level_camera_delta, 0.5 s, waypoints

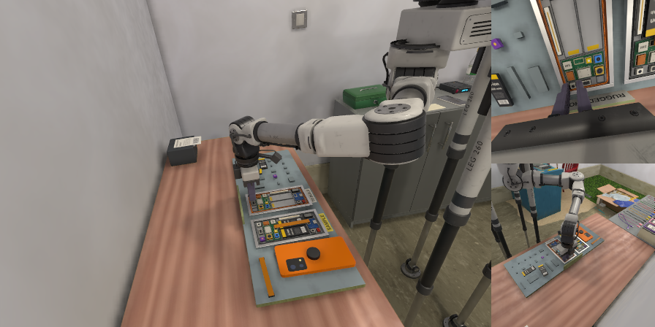R -36 509 629, 0 100 0, 12 0 -99, 14. Base. Camera 544, -6 53 85, 99 11 0

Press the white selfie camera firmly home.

R500496500500499500486 B500500500
